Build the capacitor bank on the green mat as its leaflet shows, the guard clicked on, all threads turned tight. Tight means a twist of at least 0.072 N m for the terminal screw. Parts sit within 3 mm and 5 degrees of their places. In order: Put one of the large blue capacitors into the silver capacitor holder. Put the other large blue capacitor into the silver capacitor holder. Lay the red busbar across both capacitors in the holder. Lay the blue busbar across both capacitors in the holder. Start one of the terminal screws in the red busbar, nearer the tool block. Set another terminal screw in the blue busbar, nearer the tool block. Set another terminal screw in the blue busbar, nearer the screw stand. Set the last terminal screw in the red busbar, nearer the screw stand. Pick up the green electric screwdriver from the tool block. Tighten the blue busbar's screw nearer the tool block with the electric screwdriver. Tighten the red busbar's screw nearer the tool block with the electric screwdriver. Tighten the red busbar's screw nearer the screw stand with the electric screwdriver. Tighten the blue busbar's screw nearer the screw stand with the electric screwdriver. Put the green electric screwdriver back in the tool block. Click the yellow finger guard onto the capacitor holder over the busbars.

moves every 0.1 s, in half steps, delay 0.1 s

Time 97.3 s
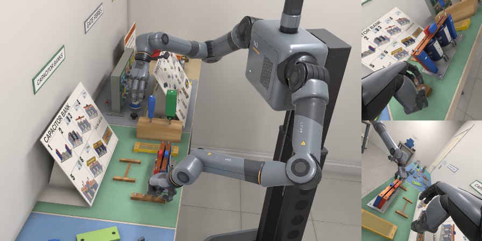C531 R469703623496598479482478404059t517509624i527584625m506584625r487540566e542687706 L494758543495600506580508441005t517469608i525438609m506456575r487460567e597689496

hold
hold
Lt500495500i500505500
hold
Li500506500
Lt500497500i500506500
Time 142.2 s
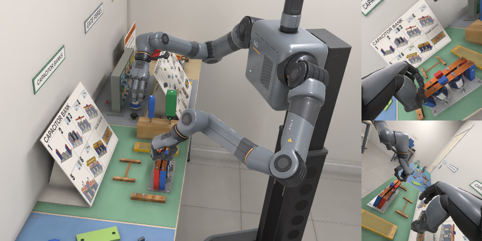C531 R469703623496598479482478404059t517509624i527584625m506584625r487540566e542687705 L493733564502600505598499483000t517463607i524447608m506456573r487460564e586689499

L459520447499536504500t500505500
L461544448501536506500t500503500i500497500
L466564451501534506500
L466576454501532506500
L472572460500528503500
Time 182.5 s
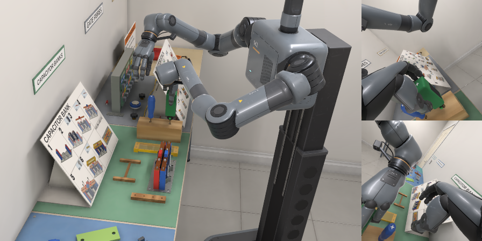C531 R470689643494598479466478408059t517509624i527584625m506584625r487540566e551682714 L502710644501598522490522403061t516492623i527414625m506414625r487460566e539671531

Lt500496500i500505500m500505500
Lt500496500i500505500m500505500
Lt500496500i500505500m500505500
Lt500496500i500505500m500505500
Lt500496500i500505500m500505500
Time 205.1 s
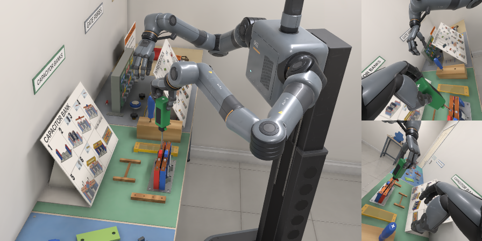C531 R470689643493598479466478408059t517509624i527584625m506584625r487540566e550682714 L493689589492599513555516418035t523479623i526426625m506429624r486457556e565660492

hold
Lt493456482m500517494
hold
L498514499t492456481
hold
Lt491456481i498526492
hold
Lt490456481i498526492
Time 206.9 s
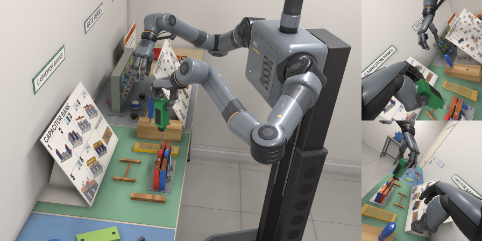C531 R470689643494598479466478408059t517509624i527584625m506584625r487540566e550682714 L493688588489599511577515438036t512480623i526428625m506427625r486457556e566664492

hold
L501492498499500502500
hold
L503492500500500500500
L503490500500498500500t504456482i499522493
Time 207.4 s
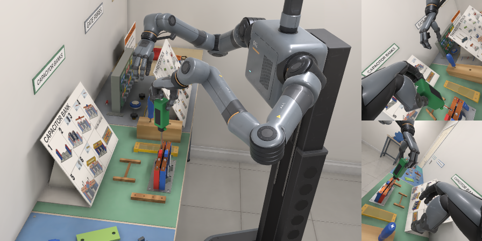C531 R470689643494598479466478408059t517509624i527584625m506584625r487540566e550682714 L493688588488599510579516440035t511480623i526428624m506427625r486457556e566665493

hold
L502492501497500500500
Lt506456482i499522493
hold
L503494500
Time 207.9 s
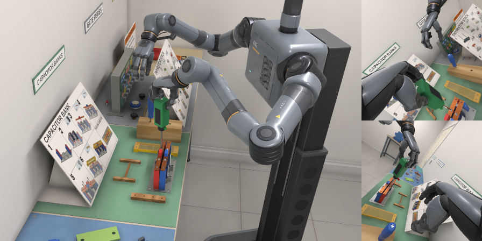C531 R470689643494598479466478408059t517509624i527584625m506584625r487540566e550682714 L493687588488599510580515443035t511480623i526429624m506427625r486457556e566665493

hold
Lt507456482
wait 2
L503494500499500502500t508456482
hold
L503494500500500500500
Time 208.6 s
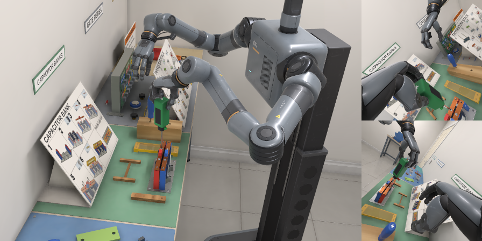C531 R470689643494598479466478408059t517509624i527584625m506584625r487540566e550682714 L493687588488599510581516443036t512480623i526429624m506427625r486457556e566665493

L503494500500498500500
hold
hold
L503498500498500499500t509456482
L500500500
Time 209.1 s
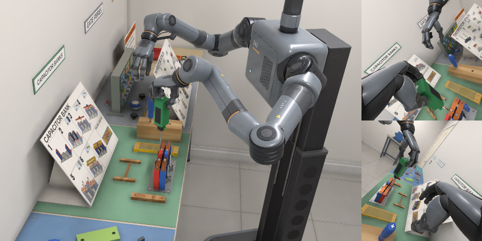C531 R470689643494598479466478408059t517509624i527584625m506584625r487540566e550682714 L493687588488599510581516444036t512480623i526429624m506427625r486457556e566665493

L500500500
hold
Lt509455481
hold
hold
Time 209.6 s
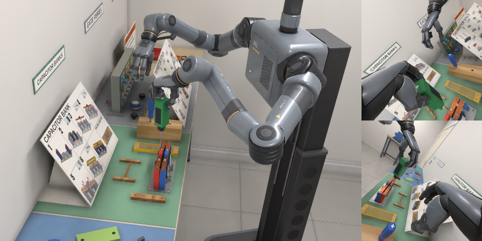C531 R470689643494598479466478408059t517509624i527584625m506584625r487540566e550682714 L493687588488599509581515444036t513480623i526429624m506427625r486457556e565665493

hold
L501490498499506502500
L501484496499514502500t509455481
L502480494499520502500
L501480491500520500500
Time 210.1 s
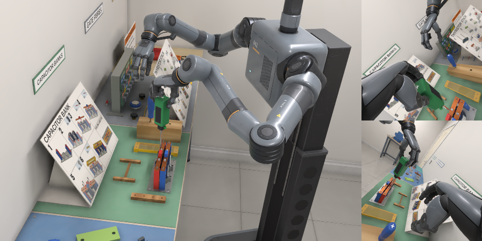C531 R470689643494598479466478408059t517509624i527584625m506584625r487540566e550682714 L493686587488599509578515440036t514480623i526428624m506427625r486457556e566663493

L501480488500520500500
L499482484499520502500
L500488473497520500500
L498492462500520500500
L495498455501520498500
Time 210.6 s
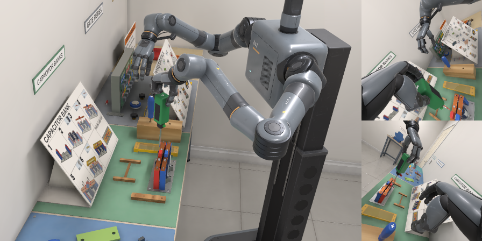C531 R470689643494598479466478408059t517509624i527584625m506584625r487540566e550682714 L493682583489599510565515426036t516480623i526428624m506428624r486457556e568658489

L497504456500518500500e523482485
L498514464500512500500
L498520474500508500500
L498512489
L500502497t509455481
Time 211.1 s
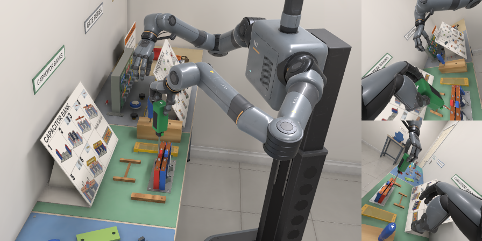C531 R470689643494598479466478408059t517509624i527584625m506584625r487540566e550682714 L492684574490599512555516418036t516480623i526428624m506428624r486457556e574655486

L502498501498500499500
hold
hold
hold
hold
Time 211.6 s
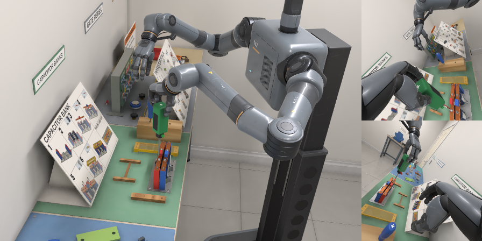C531 R470689643494598479466478408059t517509624i527584625m506584625r487540566e551682714 L492685573491599512554515417036t519481624i526428624m506429624r486457556e574655486

L503502500
L506508499t504454480m500519492
L504508498
L501506498
L500506500
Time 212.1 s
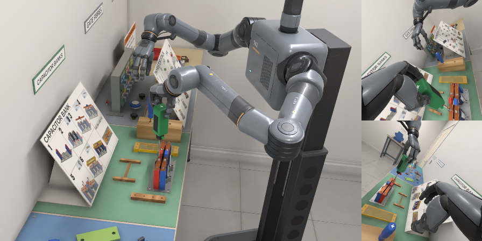C531 R470689643494598479466478408059t517509624i527584625m506584625r487540566e550682714 L492687572491599512554515417036t518481624i526428624m506429624r486457556e575656486

L502506501
hold
hold
hold
hold
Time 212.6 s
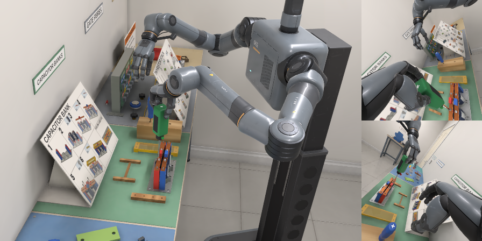C531 R470689643493598479466478408059t517509624i527584625m506584625r487540566e551682714 L493687573491599512554515417036t517480623i526428624m506428624r486457556e575656486

hold
hold
hold
hold
hold
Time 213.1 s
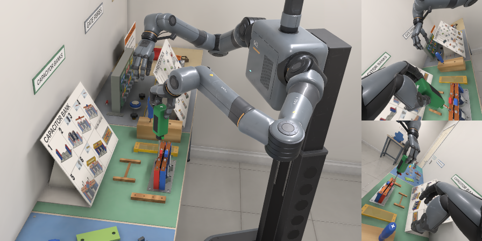C531 R470689643493598479466478408059t517509624i527584625m506584625r487540566e551682714 L493687573490599512554515417036t517480623i526428624m506428624r486457556e575656486

hold
Lt505455481m500520493
hold
hold
hold
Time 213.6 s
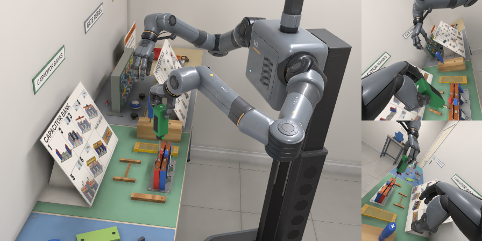C531 R470689643493598479466478408059t517509624i527584625m506584625r487540566e551682714 L493687572491599512554515417036t517480623i526428624m506428624r486457556e575656486

hold
hold
hold
L500498500
L500492500
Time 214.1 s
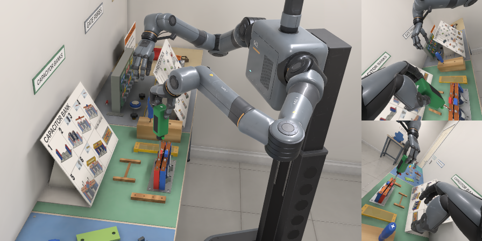C531 R470689643493598479466478408059t517509624i527584625m506584625r487540566e550682714 L493687572491599512554515417036t517480623i526428624m506428624r486457556e575656486

hold
hold
hold
hold
hold
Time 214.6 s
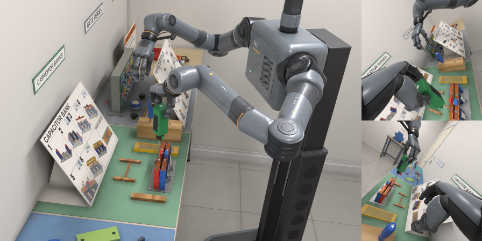C531 R470689643494598479466478408059t517509624i527584625m506584625r487540566e550682714 L493687572491599512554515417036t517480623i526428624m506428625r486457556e575656486

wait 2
L502500501
L500500503
L500502503
L500502500
L502504501
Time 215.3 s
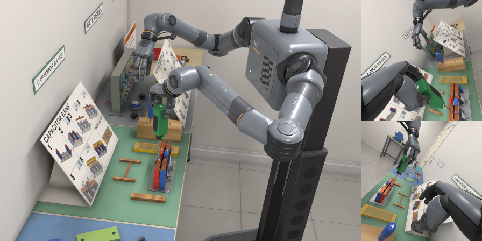C531 R470689643494598479466478408059t517509624i527584625m506584625r487540566e550682714 L492687573491599512554515417036t517480623i526428624m506428625r486457556e574656486

L502504501
hold
hold
hold
Lt504455481
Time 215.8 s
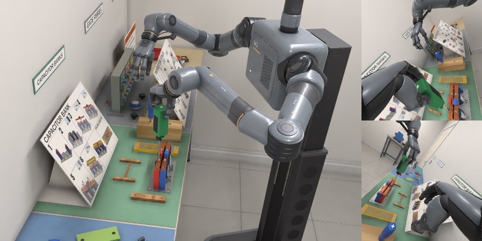C531 R470689643493598479466478408059t517509624i527584625m506584625r487540566e550682714 L493688573491599512554515417036t517480623i526428624m506428625r486457556e574656486

hold
hold
hold
hold
L500504500
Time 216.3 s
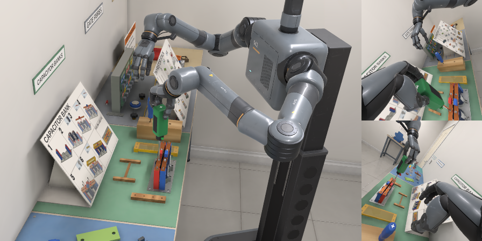C531 R470689643493598479466478408059t517509624i527584625m506584625r487540566e551682714 L493688573491599512554515417036t514480623i526428624m506427625r486457556e574656486

L498506499
L500510500t508455481m500522491
L501512498
hold
hold
hold
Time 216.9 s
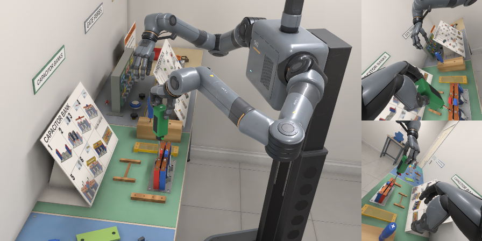C531 R471689643493598479466478408059t517509624i527584625m506584625r487540566e551682714 L493688573490599512554515417036t515480623i526428624m506428625r486457556e575657486

L498512499
hold
hold
hold
hold
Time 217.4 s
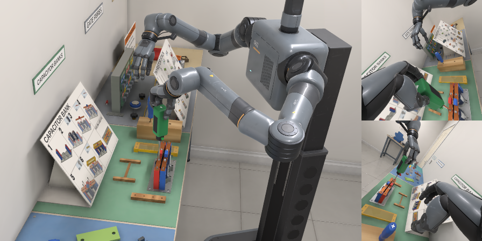C531 R470689643493598479466478408059t517509624i527584625m506584625r487540566e551682714 L493688573490599512554515417036t515480623i526428624m506428625r486457556e575657486

Lt509455481
hold
hold
L498512499
hold
